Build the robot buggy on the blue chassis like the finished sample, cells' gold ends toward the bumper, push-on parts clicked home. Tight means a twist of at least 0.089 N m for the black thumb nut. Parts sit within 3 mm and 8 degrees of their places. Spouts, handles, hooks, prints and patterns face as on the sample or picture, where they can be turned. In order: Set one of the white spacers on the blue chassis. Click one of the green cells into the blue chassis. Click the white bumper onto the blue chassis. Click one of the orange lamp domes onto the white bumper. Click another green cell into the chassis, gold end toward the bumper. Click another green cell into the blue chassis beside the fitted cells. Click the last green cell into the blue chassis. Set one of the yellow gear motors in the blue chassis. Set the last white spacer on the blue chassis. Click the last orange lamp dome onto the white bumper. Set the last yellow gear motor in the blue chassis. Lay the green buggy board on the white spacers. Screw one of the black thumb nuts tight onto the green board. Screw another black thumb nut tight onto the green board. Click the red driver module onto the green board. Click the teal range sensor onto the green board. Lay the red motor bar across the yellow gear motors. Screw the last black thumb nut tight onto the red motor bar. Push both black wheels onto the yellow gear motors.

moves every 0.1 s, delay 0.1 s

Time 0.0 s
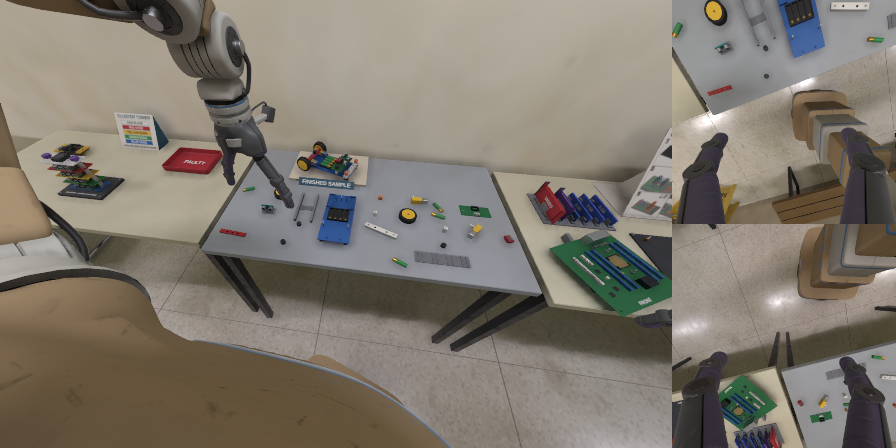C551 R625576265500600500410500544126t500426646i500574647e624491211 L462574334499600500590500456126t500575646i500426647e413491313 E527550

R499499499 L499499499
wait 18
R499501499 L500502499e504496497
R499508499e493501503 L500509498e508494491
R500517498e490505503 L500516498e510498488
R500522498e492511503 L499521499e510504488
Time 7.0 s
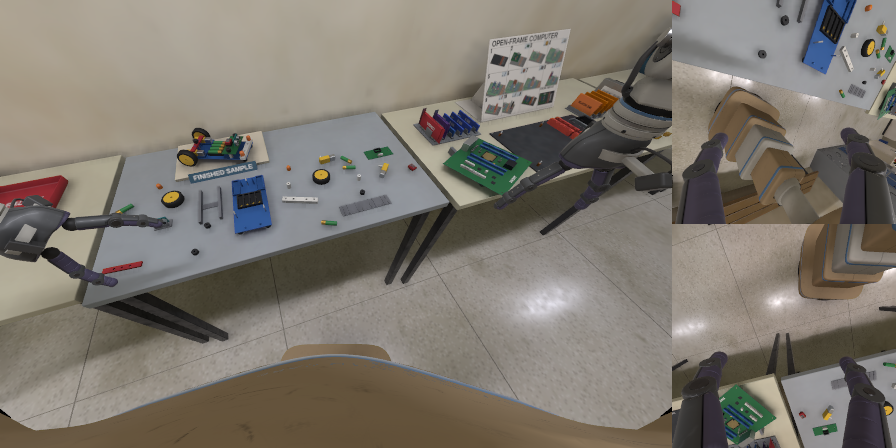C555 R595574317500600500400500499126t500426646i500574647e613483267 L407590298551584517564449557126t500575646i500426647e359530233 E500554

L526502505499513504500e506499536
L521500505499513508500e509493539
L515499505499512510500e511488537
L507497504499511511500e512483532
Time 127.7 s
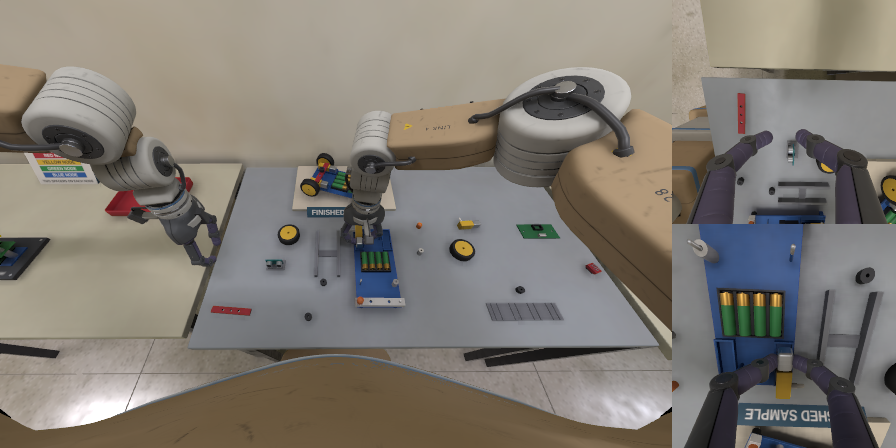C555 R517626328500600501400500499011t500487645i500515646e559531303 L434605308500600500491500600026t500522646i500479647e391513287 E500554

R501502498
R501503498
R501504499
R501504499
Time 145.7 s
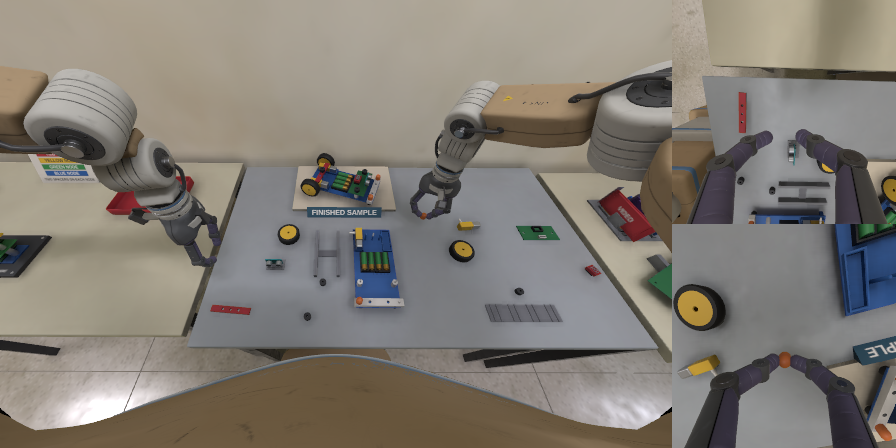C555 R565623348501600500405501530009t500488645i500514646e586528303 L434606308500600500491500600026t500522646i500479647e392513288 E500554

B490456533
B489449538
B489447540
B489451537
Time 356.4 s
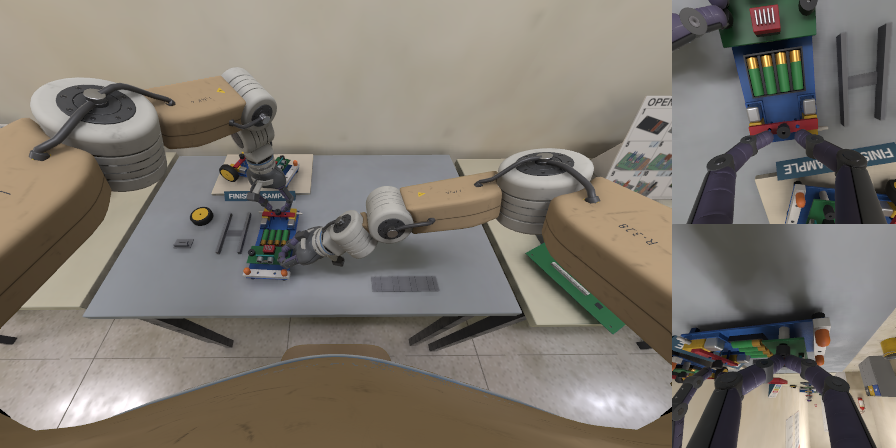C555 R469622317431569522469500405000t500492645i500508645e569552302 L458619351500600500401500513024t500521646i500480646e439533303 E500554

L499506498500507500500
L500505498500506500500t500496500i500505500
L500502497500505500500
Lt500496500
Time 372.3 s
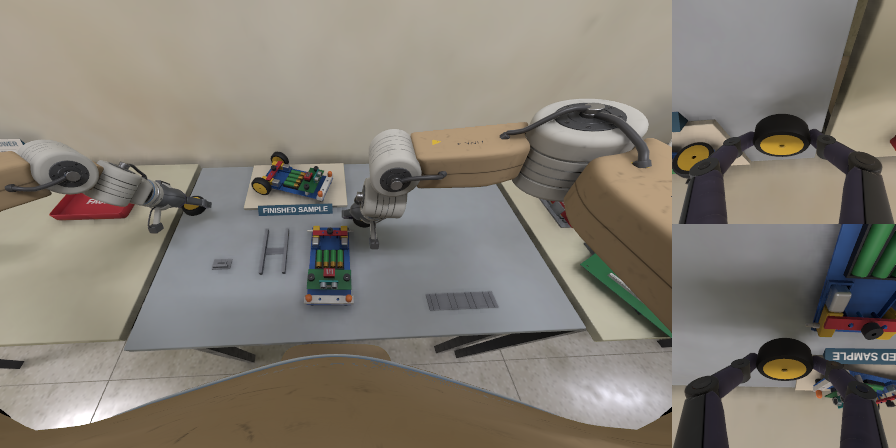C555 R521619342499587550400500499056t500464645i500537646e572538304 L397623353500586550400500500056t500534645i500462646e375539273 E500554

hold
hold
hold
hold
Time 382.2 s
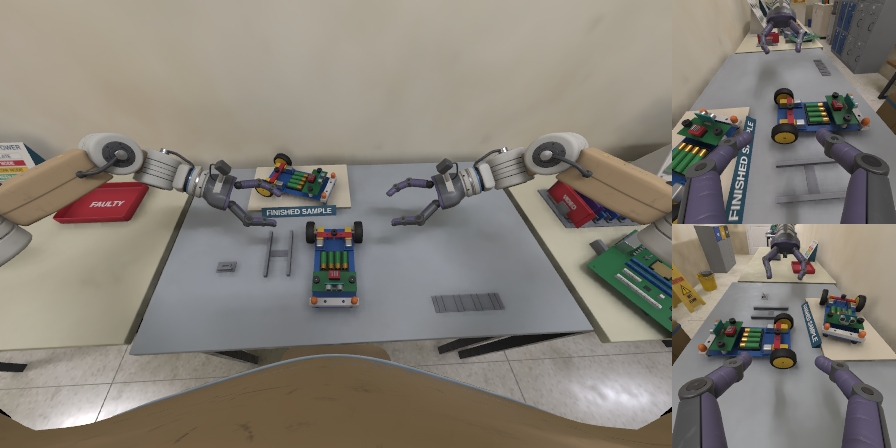C555 R537602337413549500500500600073t500455646i500544646e617554285 L462603337587550502502500400073t500545646i500455647e386554282 E500554

hold
hold
hold
L500499499
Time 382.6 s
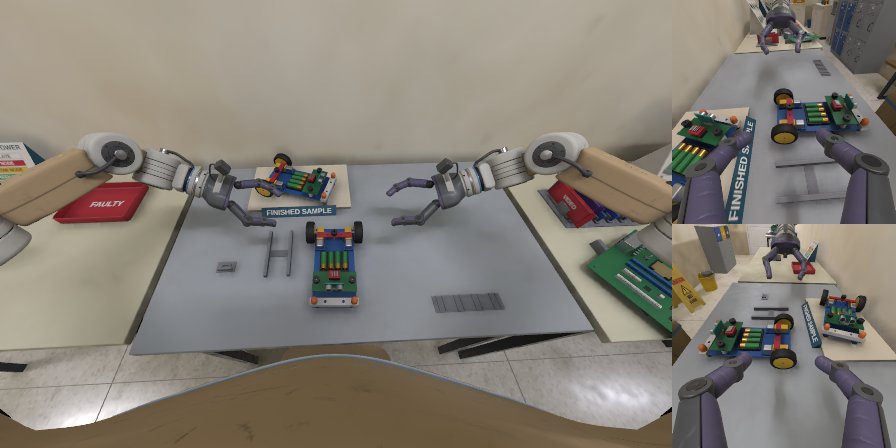C555 R537602337413549500500500600073t500455646i500544646e617554285 L462602336587550502502500400073t500545646i500455647e386554282 E500554

hold
hold
hold
hold
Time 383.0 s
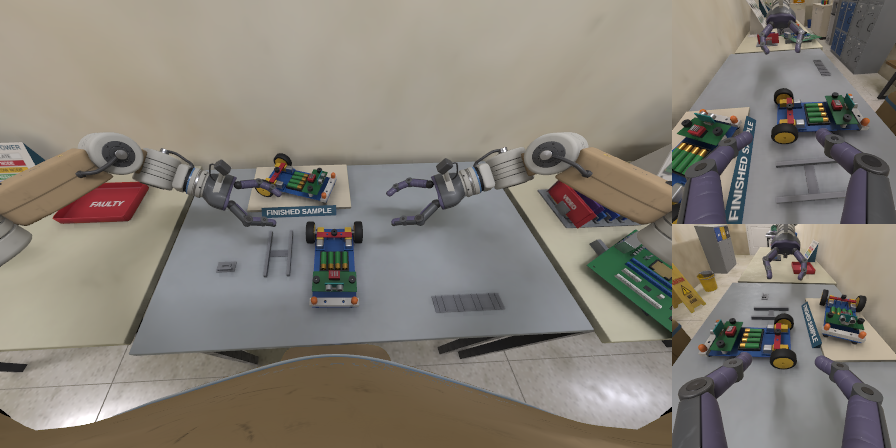C555 R537602337413549500500500600073t500455646i500544646e617554285 L462602336587550502502500400073t500545646i500455647e386554282 E500554

done
